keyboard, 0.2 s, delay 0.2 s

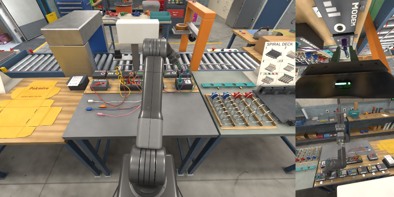R 250 514 856, 65 76 1, -1 -1 100, 28. Base. Head 0 45. Camera 1452, 0 71 71, 100 0 0

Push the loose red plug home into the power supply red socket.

> a19 r26 s3 i4 e5 j1 x4
